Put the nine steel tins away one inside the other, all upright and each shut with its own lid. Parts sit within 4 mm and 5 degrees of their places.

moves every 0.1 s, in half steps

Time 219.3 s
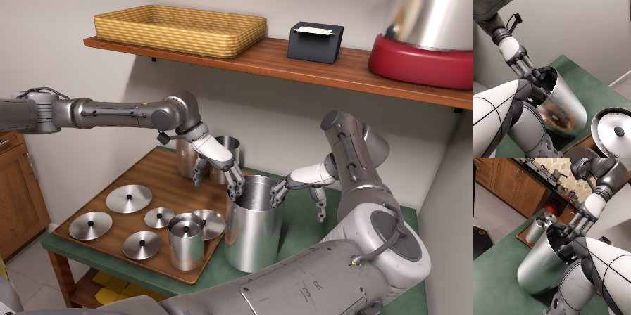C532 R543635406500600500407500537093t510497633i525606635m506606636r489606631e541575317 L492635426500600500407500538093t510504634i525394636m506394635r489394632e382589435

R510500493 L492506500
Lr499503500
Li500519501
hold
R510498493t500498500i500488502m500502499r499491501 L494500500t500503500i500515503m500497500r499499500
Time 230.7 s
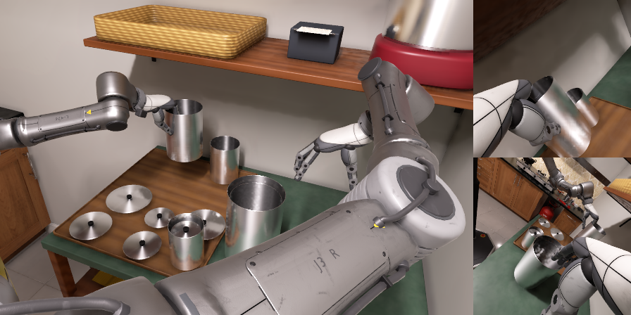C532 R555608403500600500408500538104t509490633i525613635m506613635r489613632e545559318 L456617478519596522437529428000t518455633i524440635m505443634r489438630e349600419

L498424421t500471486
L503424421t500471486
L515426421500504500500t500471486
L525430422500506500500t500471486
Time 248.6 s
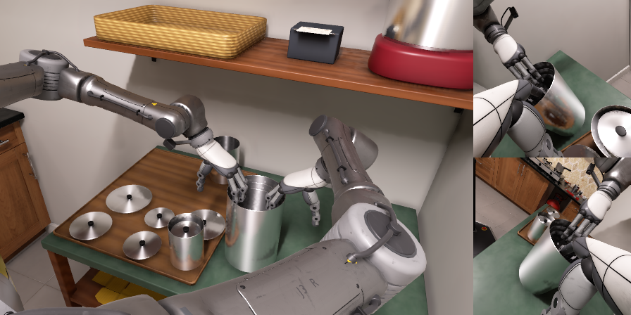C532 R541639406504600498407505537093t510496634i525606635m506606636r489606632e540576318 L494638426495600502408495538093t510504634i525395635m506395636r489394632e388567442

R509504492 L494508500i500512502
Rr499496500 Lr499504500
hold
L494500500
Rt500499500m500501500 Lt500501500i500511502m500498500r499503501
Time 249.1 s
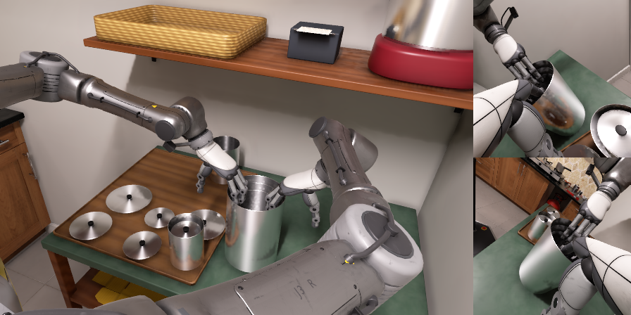C532 R541640406504600498407505537093t510496634i525606635m506606636r489606631e540576318 L494639426496600502408495538093t510504634i525394635m506395636r489394631e388568442

R506498494t499496500i500490503m500504500r499500501 L497500500t499505500i499510503m500495500r499500501
R501498496t499494499i500491503m500507500r499501501 L500500497t499506499i499507503m500493499r499499501
R499500496i500492503r499503501 L503500494r499497501
R496500496i500496502r500506500 L504502496i500502501r500494500
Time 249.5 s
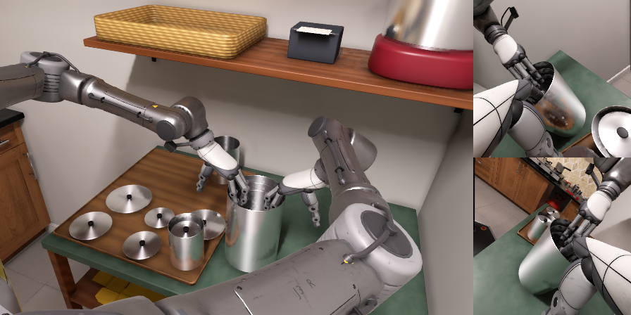C532 R540639407504600498407505538102t509491633i525606637m506612636r488609632e540576318 L495639425496600502408495538102t509509633i524395637m506388635r488391632e389568442

Rt500499500i500498501r501505499 L503502497i500501500m500499500
R501502496i500499500r501503499 Li501499499r501497499
Ri501500500 Li501497499
Ri501501500 Li501496499
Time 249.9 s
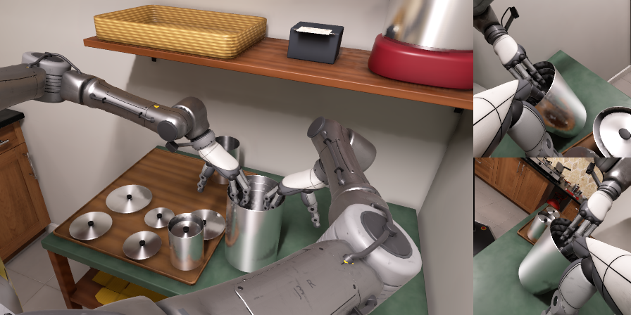C532 R540640407505600498408505538104t509490633i525608636m506613636r488613631e539577318 L495639425495600502408495538103t509510633i525394637m506387635r489387631e389568442

Ri500501500 Li500495498
Ri500501500 L499500496500500500500i500495498
Ri500501499 Li500495498
Ri500502499 Li500494498
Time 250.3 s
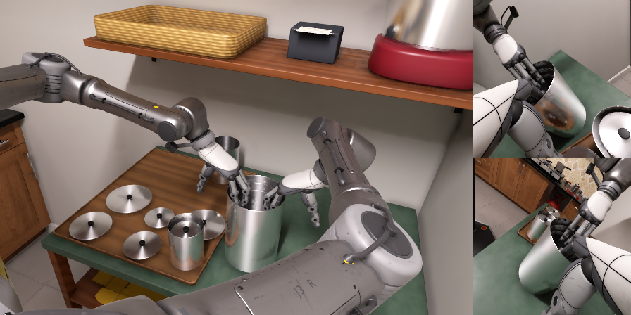C532 R540640407505600498408505538104t509490633i525609636m506613636r488613631e540577318 L495640425495600502408495538104t509510633i525391636m506387635r489387631e389569442

hold
R500498492i500503499 L500498494i501495498
Ri500505498 Li500497499
Li500499499
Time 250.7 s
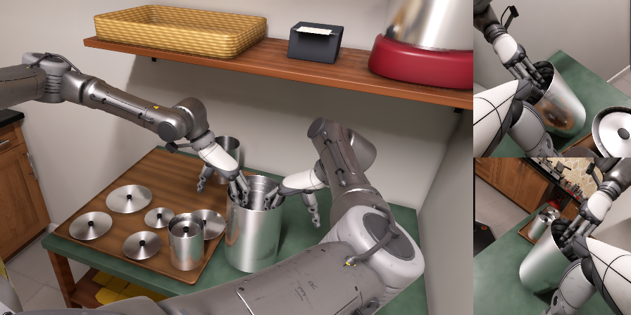C532 R541640406505600498408505538104t509490633i524609636m506613636r488613631e540577317 L495640425495600502408495538104t509510633i525388635m506387635r489387631e389569442

Ri501505498
Ri501506498
R499494496 L499496496
R499486496i501505498 L499488496i501496499
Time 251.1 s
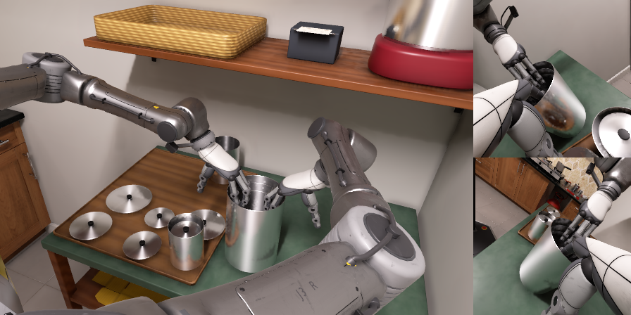C532 R541639406505600498408505538104t509490633i525613635m506613636r488613631e540577317 L495639425495600502408495538104t509510633i524391636m506387635r489387631e389569442

R499478496i500501500 L499480496i501495498
R499474496 L499474496
R499470496i499500500 L500468497i500498499
R500458494i500499500 L499456499
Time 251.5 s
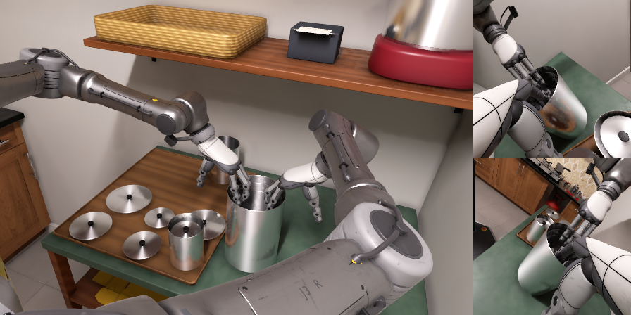C532 R540634406505600498407505538104t509490633i525613635m506613636r488613631e541575317 L495634425495600502408495538104t509510633i525391636m506387635r489387631e389566442

R503446494 L499446499i500497499
R503442494 L497442497
R500448494 L497448497
R500460494 L497460497
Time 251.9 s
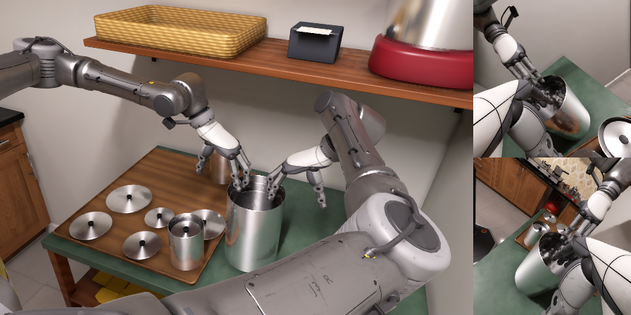C532 R541623406505600498408505538104t509490633i525612635m506613636r488613631e544570316 L495623425496600502408495538104t509510633i525391636m506387635r489387631e387560443

R500474494 L497474497
hold
R500496497 L500496497
hold
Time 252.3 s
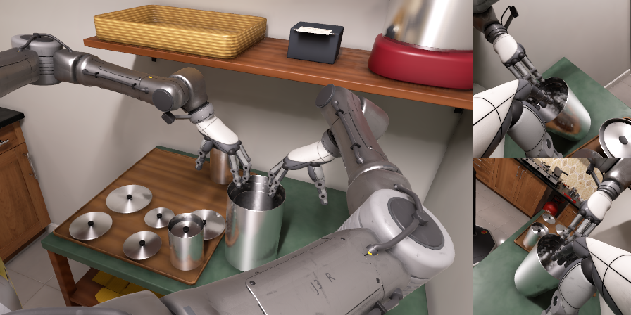C532 R541621406505600498408505538104t509490633i525612635m506613636r488613631e544569315 L494621425495600502408495538104t509510633i525391636m506387635r489387631e387559443

hold
R509486494501500501500 L499498507501494499500t501495501i500499500m500503501r500502500
R521474490 L496500521500488497500t501492501i500503500m500507500r500506500
R537460489503500503500e500468511 L496502538500480494500t502489501i500506500m500509500r500509500
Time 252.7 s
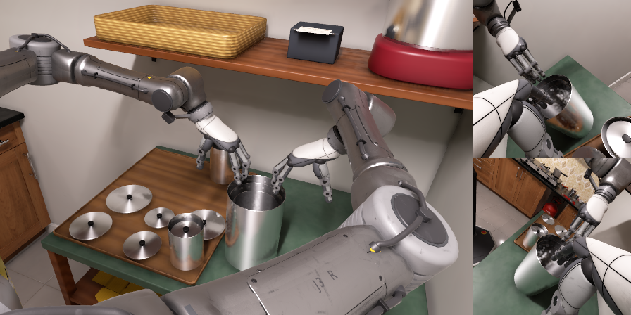C532 R544618405504600499407504538104t509490633i525612635m506613636r488613631e545567315 L494621428497600502406496533094t510503634i525393636m506392635r489391631e386559443

R545454489501500504500e496458513 L494504551503474492500t502490500i500509500m500510500r500510500
R544454488501500504500 L493504561504470490500t502490500i500509499m500510500r500510500
R537460489501500504500 L491506565504468490500t502491500i500509500m500511500r500510500
R527468490 L492506566503466489500t502490500i500509500m500511500r500511500
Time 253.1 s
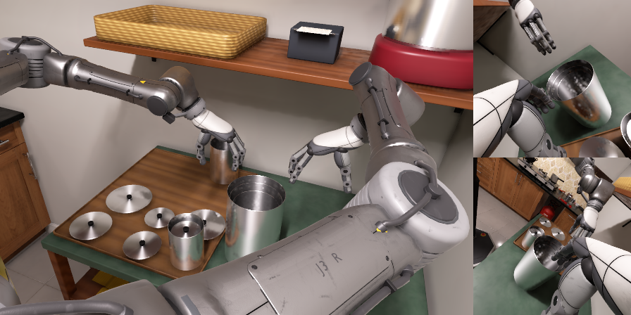C532 R553609404501600500407501538104t509490633i525612635m506613636r488613631e545560317 L493623442503600503401502511069t512490634i525405636m506406635r489405631e380560443

R517480492500500503500 L494508565503466489500t502490500i500510500m500511500r500511500
R509490494 L492510566504466490500t502491500i500510500m500510500r500511500
L492512566504466490500t501492500i500510500r500510500
L493514564504466490500t500498500i500505500m500505500r500505500
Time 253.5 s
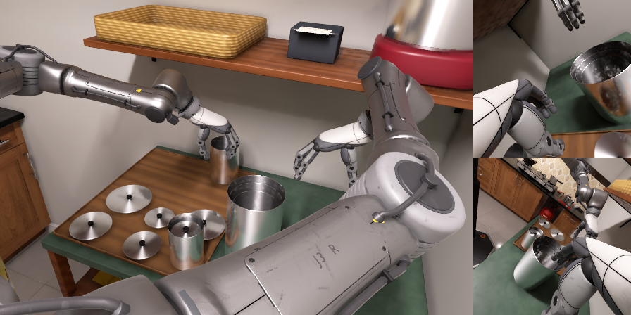C532 R555608404500600500407500537104t509490633i525612635m506613636r488613631e544558318 L492625457508599506401509487045t514479634i525418636m506417635r489419631e376565441

R499498493 L493514564504466490500t500498500i500505500m500504500r500503500
L493514564504466490500t500498500m500501500
L495516564504466490500t501488498i500508498m500503499
R497498494 L495518564504466490500t500499500i500501500m500501500
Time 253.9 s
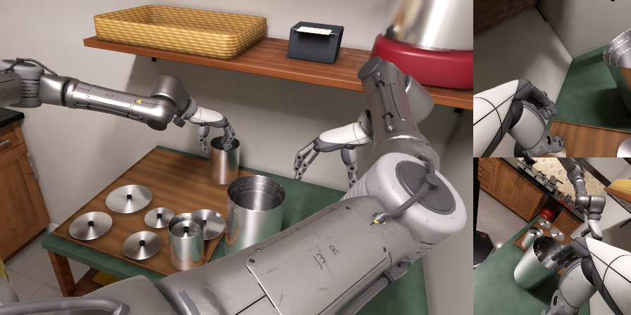C532 R555608404500600500407500538104t509490633i525612635m506613636r488613631e544558318 L491628471513599511408516463034t515473633i525425635m506421635r489420631e374572440

L494518562504466490500t500502500
L493520564506466489500
L494522562506466489500i500499500
L494522559504466490500e524546487
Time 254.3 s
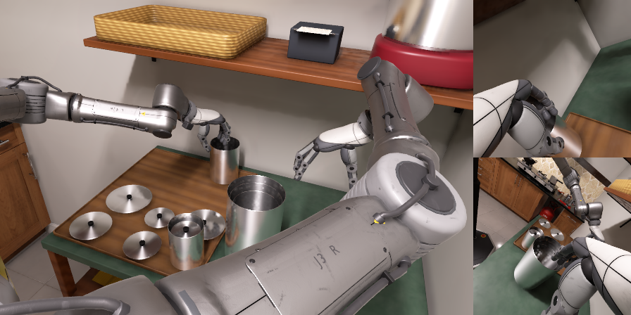C532 R555608404500600500407500538104t509490633i525612635m506613636r488613631e545558318 L490633485517597516421523443040t514477634i525422636m506421635r489420631e375582437

L495520555504468490500
L497516548503472492500
L497514537503478494500
L497508525504484496500
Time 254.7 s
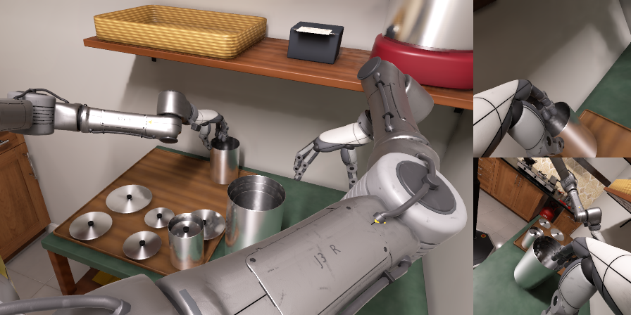C532 R555608404500600500407500538104t509490633i525612635m506613636r488613631e544558318 L489637495519596520434528430040t514477634i525422636m506421635r489420631e379589435

L498506516503490497500
hold
L500498500501498499500
hold
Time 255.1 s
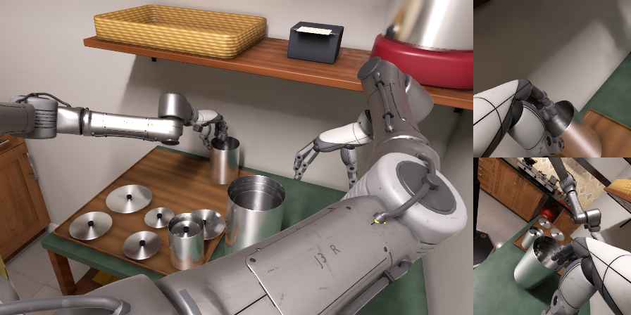C532 R555608404500600500407500538104t509490633i525612635m506613636r488613631e545558318 L489637497519596522437529428040t514477634i525422636m506421635r489420631e380591434

hold
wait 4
L501494496
hold
L499496496
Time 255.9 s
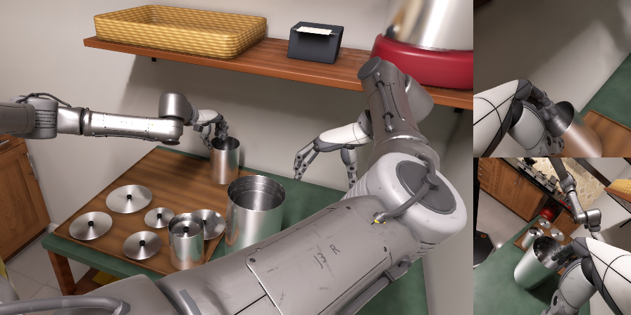C532 R555608404500600500407500537104t509490633i525612635m506613636r488613631e544558318 L489637497519596522437529428040t514477634i525422636m506421635r489420631e381591434

hold
L499506496t500497500i500504500m500504500r500504500
L500520497t501494500i500507500m500507500r500507500
L500536497t501491501i500510500m500510500r500510500
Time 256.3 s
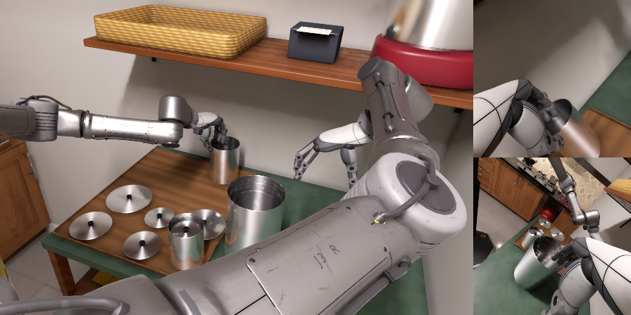C532 R555608404500600500407500538104t509490633i525612635m506613636r488613631e544558318 L489640497519596522437529428030t515473634i525427636m506426635r489426631e381592433

L500546497t501491501i500506500m500505500r500505500
L499550496t501497500i500505500m500505500r500505500
L497552497t501497500
L499550496t500495498i500504499m500502499
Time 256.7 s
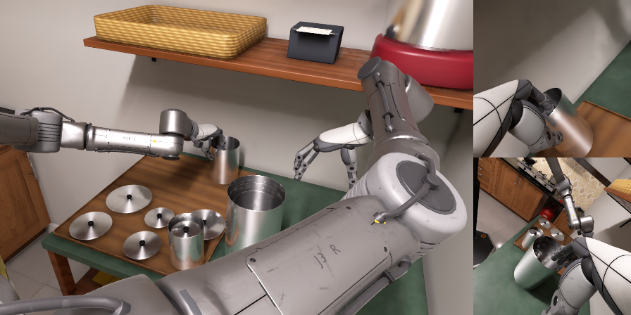C532 R555608404500600500407500537104t509490633i525612635m506613636r488613631e544558318 L489651497519596522437529428017t516467634i525433636m506433635r489432631e383599430

L500542497t500499500i500501500m500501500
L500534497t500499500i500499500
L500522497t500501500
L499512496
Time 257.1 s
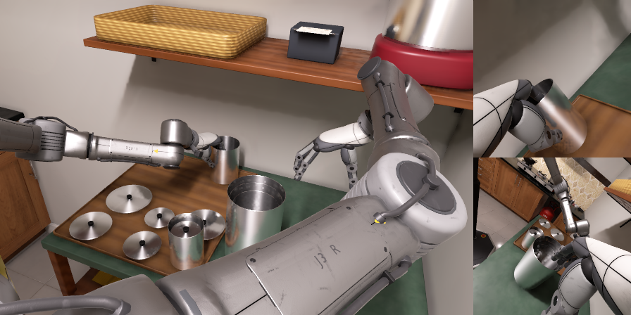C532 R555608404500600500407500538104t509490633i525612635m506613636r488613631e544558318 L489658497519596522437529428016t516465634i525433635m506433635r489432631e385603428

L499502496
Lt500500501
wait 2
Lt500498500i500504500m500504500r500504500
Lt501494500i500505500m500505500r500505500
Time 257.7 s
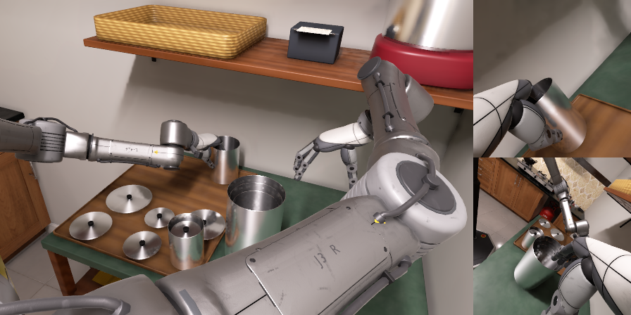C532 R555608404500600500407500538104t509490633i525612635m506613636r488613631e544558318 L489659497519596522437529428014t516465635i525434636m506434636r489433632e385604428

Li500503500m500505500r500506500
Lt501494500i500499500m500505500r500499500
Lt501495500m500505500
Lt500500499i500498500m500506500
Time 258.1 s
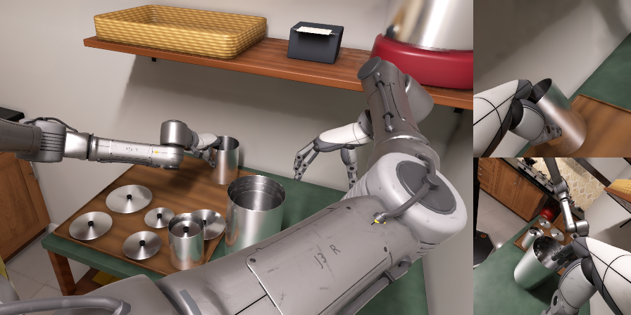C532 R555608404500600500407500537104t509490633i525612635m506613636r488613631e544558318 L489659497519596522437529428004t517459635i525436636m506441636r489435632e385604428

Lt501493498i500505499m500501499r500502499
Lt502480492i498512496m500504497r500504499
Lt504468485i497518493m500507495r500505498
Lt504467483i498516493m500509494r500505498
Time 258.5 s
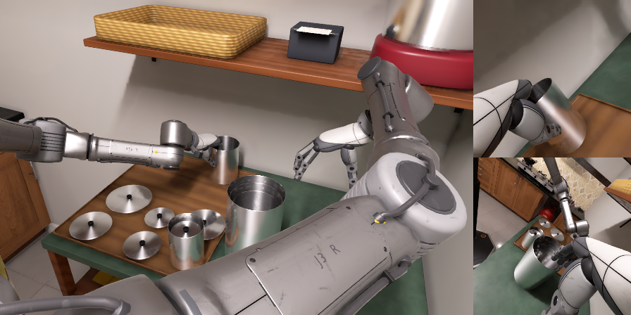C532 R555608404500600500407500538104t509490633i525612635m506613636r488613631e544558318 L489659497519596522437529428000t518456634i524440634m507442635r489436631e385604428

Lt504468484m499510495
Lt503469484
Lt503469484
Lt503469484
Lt503469484
Lt503469485
Lt503469485
L500494497t503469484
Lt503469484
Lt503469484
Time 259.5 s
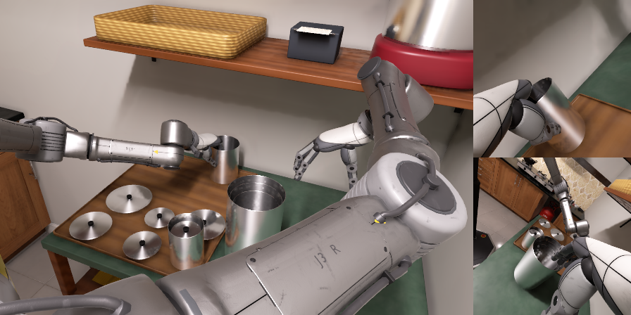C532 R555608404500600500407500538104t509490633i525612635m506613636r488613631e545558318 L489659497519596522437529428000t518455634i525440634m506442635r489436631e385604428

Lt503469484
L499494496t503469484
L499492496t503469485
L499478496t503469485e504486510
L500460494t503469484
L504448482t503469484
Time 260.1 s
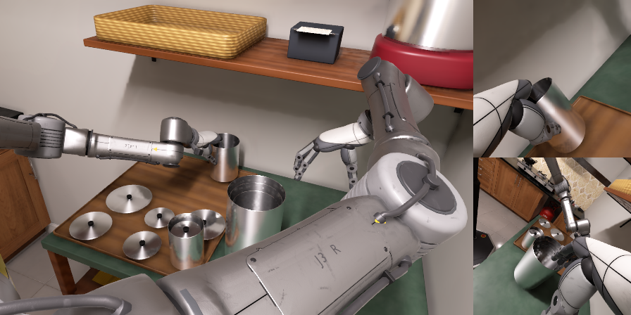C532 R555608404500600500407500538104t509490633i525612635m506613636r488613631e545558318 L489655497519596522437529428000t518455634i525440634m506442635r489436631e384601429

L512446463500502500500t502469484
L519440442t502469484
L526436427500502500500t502469485
L527436417500504500500t502470485
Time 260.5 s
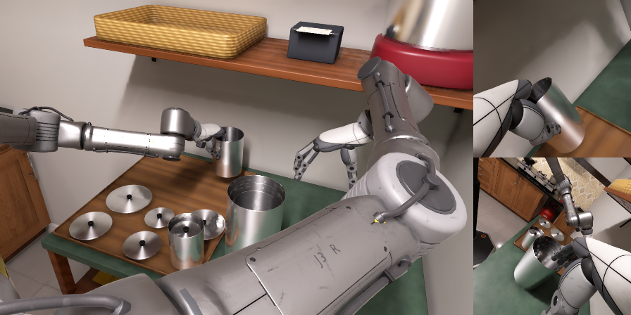C532 R555608404500600500407500538104t509490633i525612635m506613636r488613631e545558318 L493644487520596521436529429000t518455634i525440634m506442635r489436631e381598431

L525436417t502470485
L518434415501504501500t502470485e506484509
L510432414t502470485e501482510
L502430414500506500500t502470485e499480510
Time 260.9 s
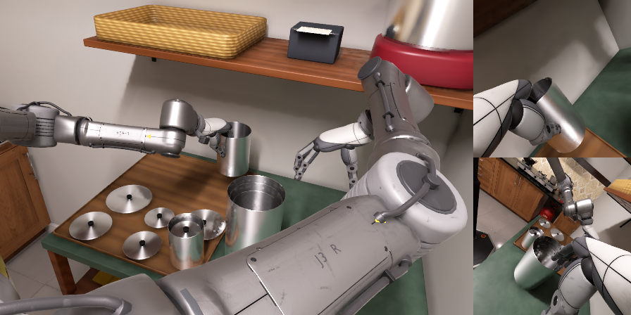C532 R555608404500600500407500537104t509490633i525612635m506613636r488613631e544558318 L497631470520596521435529430000t518455634i525440634m506442635r489436631e381595432

L495432415500506500500t502470485e496480510
L488430416500508500500t502470485
L482432416500508500500t502470485
L476432419500508500500t502470485
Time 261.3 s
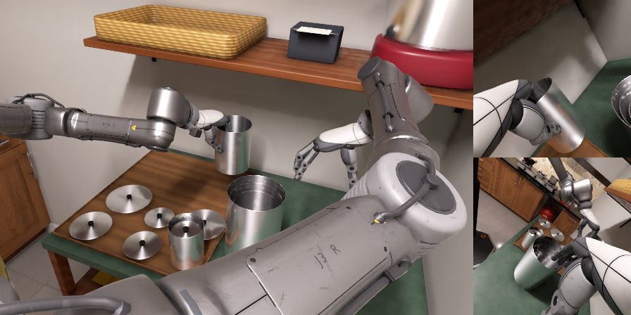C532 R555608404500600500407500537104t509490633i525612635m506613636r488613631e544558318 L494617453521596521431530434000t518455634i525440634m506442635r489436631e378591434

L475434418500508500500t502470485
L478436415499508501500t502470485r500505498
L482440411499508501500t502470485
L491448405500508500500t501470485e530486510
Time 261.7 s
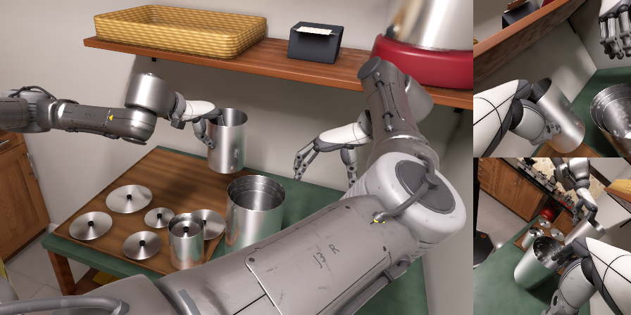C532 R555608404500600500407500537104t509490633i525612635m506613636r488613631e544558318 L490605436522596519428529437000t518455634i525440634m506443635r489437631e377587435

L498454401501508501500t501470485
L509464398501508501500t501470485m500510494
L516472397499510501500t501470485
L522482403500510500500t501470485e591554475
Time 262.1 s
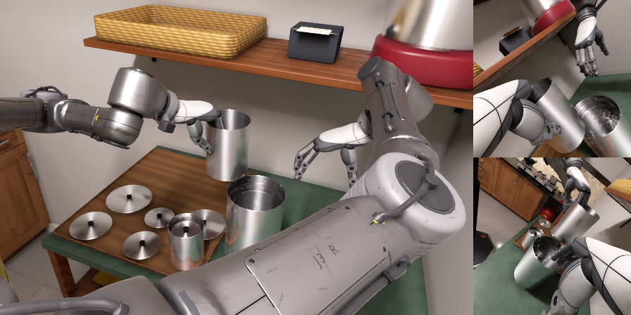C532 R555608404500600500407500537104t509490633i525612635m506613636r488613631e544558318 L490597416523596518424529442000t518455634i525440634m507443635r489437631e389588436

L525490411500510500500t501470485e607614434
L530498411500508500500t501470485m499509495e611618419
L536502405500508500500t501470485e604572434
L540506401501510501500t501470485e592530454
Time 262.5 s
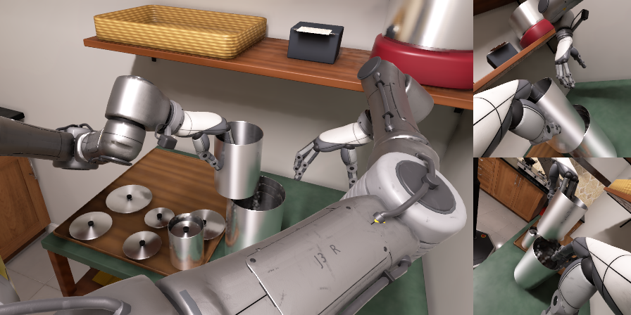C532 R555608404500600500407500537104t509490633i525612635m506613636r488613631e544558318 L496597398525596516421529446000t518455634i525440634m506443635r489437631e410607423

L543510401501510501500t501470485e585516461
L544518406500510500500t501470485e572514459
L546532413500510500500t501470485e558518459
L546548424500510500500t501470485e536524462
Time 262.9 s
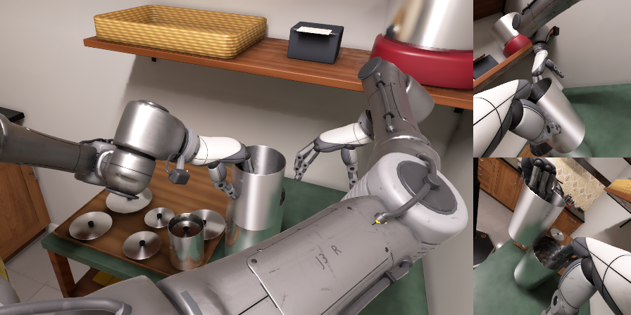C532 R555608403500600500407500538104t509490633i525612635m506613636r488613631e544558318 L506602379525596515417529452000t518455634i525440634m506443635r489437630e426611414

L544564439499508499500t501470485e513528468
L540578458499508499500t501470485e490528476
L536588476500508497500t501470485e473528487
L533594493500508497500t501470485e462526493
